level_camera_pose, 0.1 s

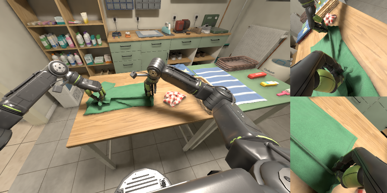R 22 426 435, 6 97 -25, -21 26 94, 0, tips 15 50 120, 25 54 126, 3 55 126, -12 48 122, -28 49 109. L -268 408 383, 0 100 1, -98 0 -21, 0, tips 17 -45 122, 22 -61 126, 3 -59 125, -12 -53 122, -27 -54 110. Base. Head -12 45. Camera 471, 0 71 71, 100 0 0
R506606359506597475479526594000t500500500i500500500m500500500r500500500l500500500 L433602346500600501402500479000t500500500i500500500m500500500r500500500l500500500 B500500500 E500500

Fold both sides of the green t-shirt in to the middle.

R506605358506597476480525595000t504521488i494480490m501490495 L434600343500600501402500479000t502475487i498520492m501509496
